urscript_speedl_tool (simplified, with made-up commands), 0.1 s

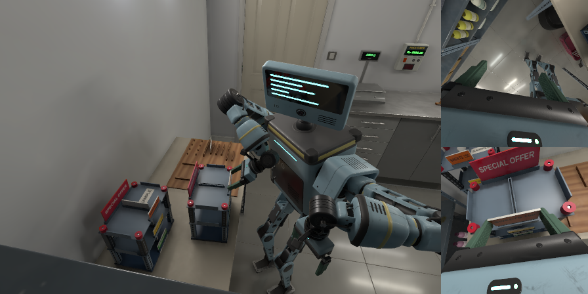R 48 736 784, -75 65 9, 13 0 99, 99. L 276 714 410, 0 100 0, -37 0 93, 110. Base. Camera 1032, 0 58 82, 100 0 0

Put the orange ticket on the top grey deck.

right: speedl(in_tool([-0.016, -0.001, 0.012, 0.01, 0.09, 0.01]), a=5)
right: rq_move(49)
left: speedl(in_tool([0.000, 0.000, 0.000, 0.00, 0.00, 0.00]), a=5)
left: rq_move(0)
set_base([0.000, 0.000, 0.00])
